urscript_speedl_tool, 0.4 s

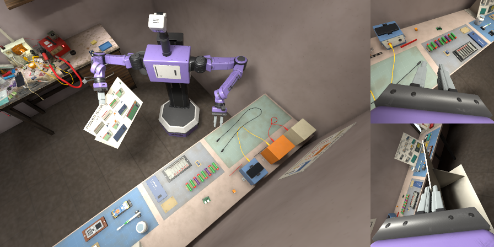R -594 973 631, 0 58 -82, -79 50 36, 7. L 167 1125 519, -8 65 -76, -99 0 11, 30. Base. Camera 1363, -5 90 43, 100 5 0

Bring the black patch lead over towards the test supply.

speedl(in_tool([0.000, 0.000, 0.000, 0.00, 0.00, 0.00]), a=5) # right
rq_move(254) # right
speedl(in_tool([0.000, -0.002, 0.001, 0.00, 0.00, 0.00]), a=5) # left
rq_move(175) # left
set_base([0.054, 0.002, 0.164])
